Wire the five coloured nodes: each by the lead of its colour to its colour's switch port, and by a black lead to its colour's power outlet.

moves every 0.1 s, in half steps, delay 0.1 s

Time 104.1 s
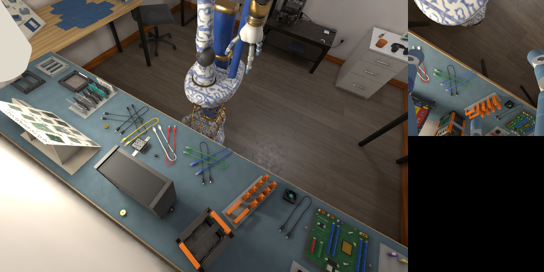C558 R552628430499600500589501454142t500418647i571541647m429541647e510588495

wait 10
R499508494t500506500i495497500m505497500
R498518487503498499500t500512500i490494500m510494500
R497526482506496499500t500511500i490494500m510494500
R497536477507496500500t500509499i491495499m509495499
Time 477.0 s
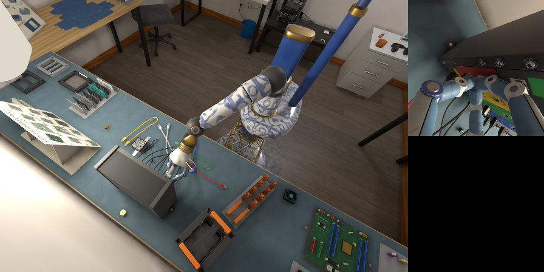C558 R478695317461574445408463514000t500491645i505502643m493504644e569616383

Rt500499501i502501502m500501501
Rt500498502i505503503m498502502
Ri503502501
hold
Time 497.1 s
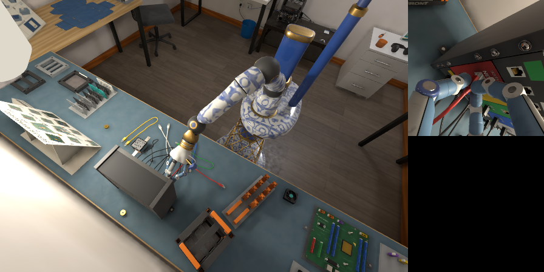C558 R477695319458562434410461521008t500483646i502501640m486508647e563612393

R508516514481494512500t500497500
R503512507488496509500t500499500i502501500m498501500
R501506503
Ri498499498
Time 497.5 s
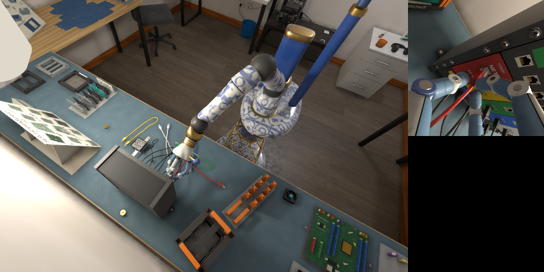C558 R478697321456553427412458523016t500481646i507504642m483509646e562612394

Rt500502500i508504504m503500500
Rt500504500m504499500
Ri507504504m504498500
Rt500504500m504498500
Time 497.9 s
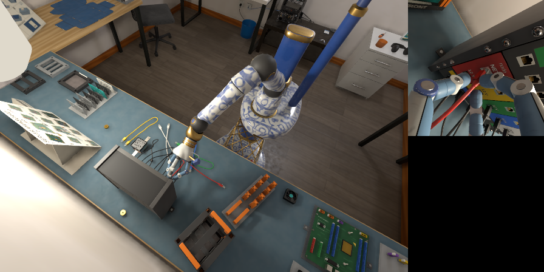C558 R478697321456553428412458523017t500484646i514508646m486508646e562612394

Rt500504500m504498500
Rt500504500m504498500
Rt500504500m504497500
Rt500499500m504497500
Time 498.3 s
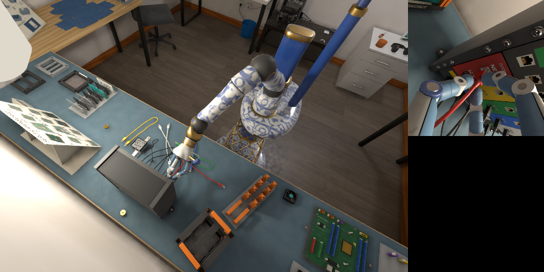C558 R478697321456553428412458523012t500488646i515509646m490506647e562612394

Rt500501500m501499499
Rt500507496i492495496m509495494
Rt500513493i485492492m514492490
Rt500508496i492495496m509494494
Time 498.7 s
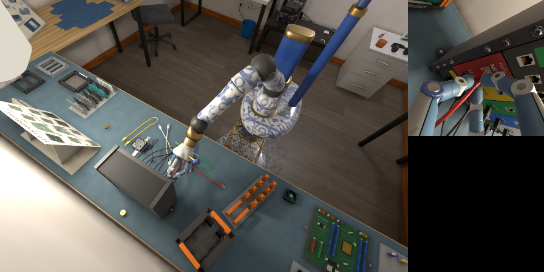C558 R478697321456553427412458523006t500489646i511506644m492505646e562612394

Ri493496497m509494495
Rt500509496i491495496m511492493
Rt500511495i489494494m514491491
hold
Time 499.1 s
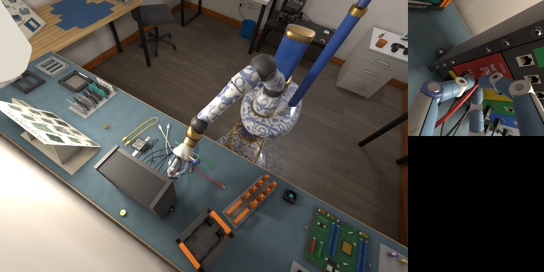C558 R478697321456553427412458523006t500489646i511506645m492505646e562612394

Rt500511494
hold
hold
hold
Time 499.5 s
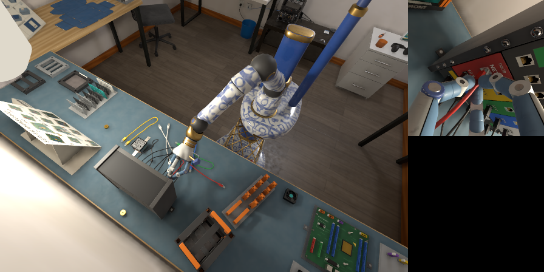C558 R478697321456553427412458523006t500490646i511506645m492506646e562612394

R499502502
hold
hold
Rt500513493i487492492m516490489
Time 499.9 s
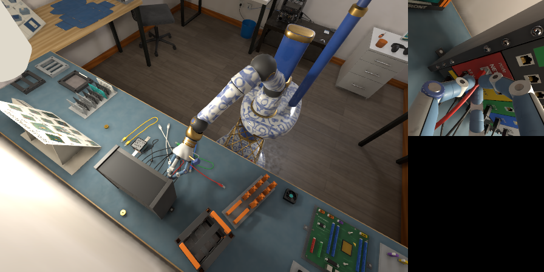C558 R478697321456553427412458523006t500490646i511506645m492506646e561612394

Rt500514492i485491490m518488487
R498498499t500516491i483490489m520487486
R498494499
R498494496
R497498493
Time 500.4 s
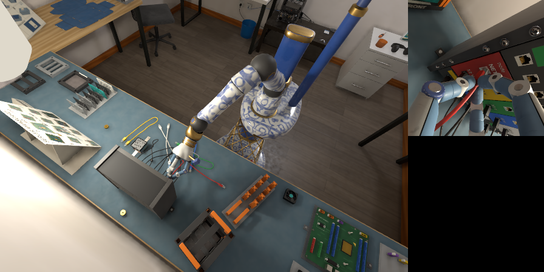C558 R478696321456553427412458523004t500490646i509505644m493506646e562612394

R496500491
R494502487
R493502484
R493502484
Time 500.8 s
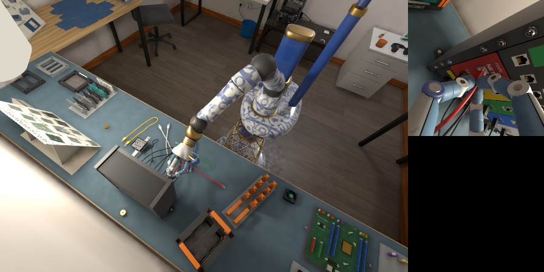C558 R477696321456553428412458523004t500490646i509504643m492505646e561612394

R493502481
R492504479
R492504479
R493502481500500500500
